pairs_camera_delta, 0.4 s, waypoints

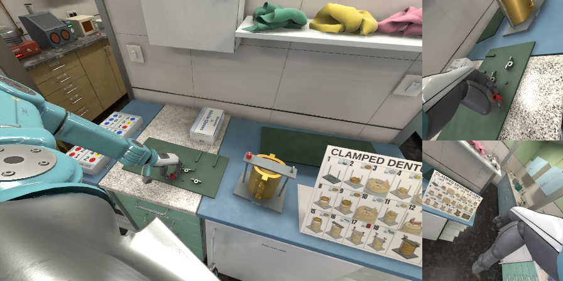R 505 210 -86, 0 72 70, 64 -54 55, 96, tips 15 -12 123, 21 106 124, 4 106 125. L -156 138 737, -1 72 69, -76 45 -47, 17, tips 15 -30 124, 24 -61 125, 6 -64 125. Base. Head 40 44. Camera 639, 0 -72 -70

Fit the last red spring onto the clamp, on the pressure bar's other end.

R: thumb thumb_x=+0 thumb_y=+0 thumb_z=+0 | L: grip=-8 thumb thumb_x=+0 thumb_y=-1 thumb_z=+0 index index_x=+0 index_y=+4 index_z=+0 middle middle_x=+0 middle_y=+6 middle_z=+0 | base forward=+0 left=+0 turn_left=+0.0
